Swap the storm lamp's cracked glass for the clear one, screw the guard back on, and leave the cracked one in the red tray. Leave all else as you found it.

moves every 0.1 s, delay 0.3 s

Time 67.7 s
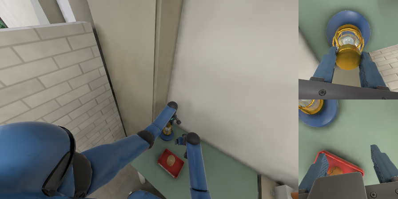C542 R560691343501594534600500496080e556654246 L540691382500600500402500478042e493627318

L500500500501553500500
L500500500501553500500
L500500500500553500500
L500500500500552500500
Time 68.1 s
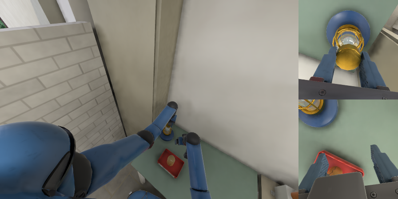C542 R560691343501594534600500496080e556654246 L540691382500600500411500547042e493627318

L500500500500551500500
L500500500500544500500
L500500500500534500514
L500500500500518500500
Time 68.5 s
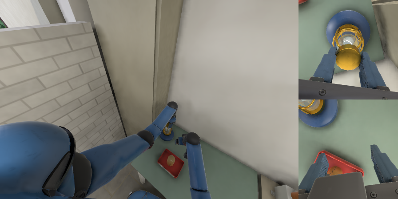C542 R560691343501594534600500496080e556654246 L540691382500600500481500598042e493627318

L500500500500504500500
hold
hold
hold
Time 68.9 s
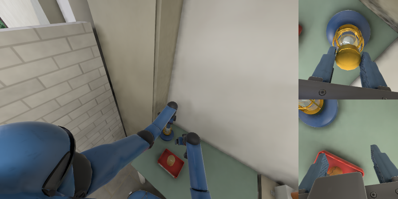C542 R560691343501594534600500496080e556654246 L540691382500600500522500598052e493627318

hold
L500500499500487500500
L500500499500472500500
L500500500500460500500
L500499500500452500500
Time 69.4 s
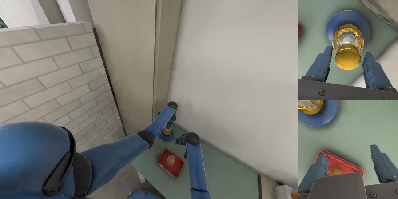C542 R560691343501594534600500496080e556654246 L540691382500600500513500599056e493627318

L500499500500448500500
L500500500500447500500
L500500500500447500500
L500499499500448500500
